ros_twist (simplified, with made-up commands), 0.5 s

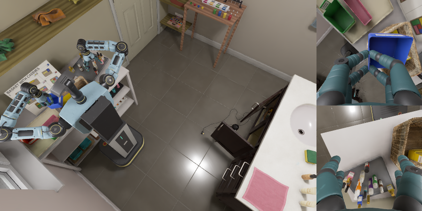R 372 -326 1033, -6 1 -100, 20 98 0, 112, tips 19 -66 131, 19 66 131, -19 66 131, -19 -66 131. L 354 137 1070, 5 -4 -100, 75 -66 6, 0, tips 19 6 129, 19 -6 130, -19 -7 129, -19 5 130. Base. Camera -699 122 2210, 28 -34 -90, -81 -59 -3

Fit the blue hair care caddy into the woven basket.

right_twist: {linear: {x: 0.000, y: -0.001, z: 0.000}, angular: {x: 0.00, y: 0.00, z: 0.00}}
right_gripper: {position: 0.112}
right_thumb: {thumb_x: 0.000, thumb_y: 0.000, thumb_z: 0.000}
right_index: {index_x: 0.000, index_y: 0.000, index_z: 0.000}
right_middle: {middle_x: 0.000, middle_y: 0.000, middle_z: 0.000}
right_ring: {ring_x: 0.000, ring_y: 0.000, ring_z: 0.000}
left_twist: {linear: {x: 0.016, y: -0.240, z: 0.000}, angular: {x: -0.01, y: -0.02, z: 0.54}}
left_gripper: {position: 0.000}
left_thumb: {thumb_x: 0.000, thumb_y: 0.000, thumb_z: 0.000}
left_index: {index_x: 0.000, index_y: 0.000, index_z: 0.000}
left_middle: {middle_x: 0.000, middle_y: 0.000, middle_z: 0.000}
left_ring: {ring_x: 0.000, ring_y: 0.000, ring_z: 0.000}
cmd_vel: {linear: {x: 0.000, y: 0.000}, angular: {z: 0.000}}
